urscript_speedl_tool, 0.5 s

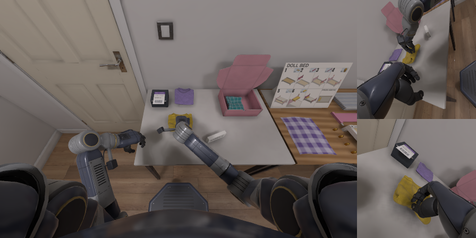R 6 648 372, 0 99 11, 0 -11 99, 0, tips 16 42 123, 24 55 125, 5 53 124, -10 43 56, -22 42 51. L -199 574 217, 0 100 0, -77 0 -64, 30, tips 15 -24 124, 21 -69 125, 4 -70 125, -13 -69 121, -28 -72 110. Base. Head 0 56. Camera 1486, 0 83 56, 100 0 0

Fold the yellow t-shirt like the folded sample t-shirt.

speedl(in_tool([0.000, 0.040, -0.061, 0.06, 0.00, 0.00]), a=5) # right
rq_move(255) # right
set_thumb([-0.001, -0.003, 0.002]) # right
set_index([0.000, 0.000, 0.000]) # right
set_middle([-0.001, 0.000, 0.002]) # right
set_ring([0.000, 0.000, 0.000]) # right
set_little([0.000, 0.000, 0.000]) # right
speedl(in_tool([0.000, 0.000, 0.000, 0.00, 0.00, 0.00]), a=5) # left
rq_move(174) # left
set_thumb([0.000, 0.000, 0.000]) # left
set_index([0.000, 0.000, 0.000]) # left
set_middle([0.000, 0.000, 0.000]) # left
set_ring([0.000, 0.000, 0.000]) # left
set_little([0.000, 0.000, 0.000]) # left
set_base([0.000, 0.000, 0.000])
set_head([0.00, 0.00])
